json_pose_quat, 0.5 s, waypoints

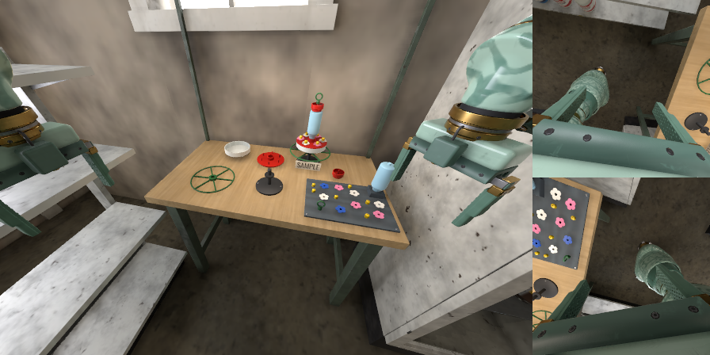R 398 -292 318, 1 -1 -100, -95 -32 0, 110. L 380 340 318, 1 0 -100, 95 -31 0, 110. Base. Head 0 38. Camera 159 0 541, 79 0 -61, 0 -100 0
{"right": {"position": [0.398, -0.292, 0.318], "rotation": [0.002, 0.811, -0.585, 0.005], "gripper": 0.110}, "left": {"position": [0.380, 0.340, 0.318], "rotation": [0.000, 0.808, 0.589, 0.003], "gripper": 0.110}, "base": [0.000, 0.000, 0.000], "head": [0.000, 0.661]}

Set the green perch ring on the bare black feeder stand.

{"right": {"position": [0.397, -0.292, 0.318]}, "base": [0.069, 0.034, -0.078], "head": [-0.003, 0.661]}
